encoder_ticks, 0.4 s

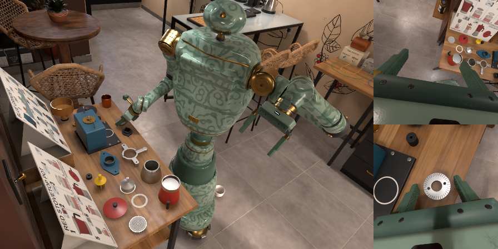R joints -31 10 4 121 1 -97 -68, 209 -419 23, 14 -61 -78, -97 -24 2, 74. L joints 9 79 31 136 123 -103 -119, 377 342 464, 62 -22 -75, -29 -96 4, 110. Torso joints 419. Base. Camera 1052 425 1005, -69 -35 -63, -54 83 14
1700,2160,2088,3424,2056,945,1272,74,2152,2946,2396,3595,3447,872,689,110,419,0,0,2048

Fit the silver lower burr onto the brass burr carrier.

1702,2163,2084,3411,2051,956,1276,74,2152,2946,2396,3595,3447,872,689,110,419,0,0,2048
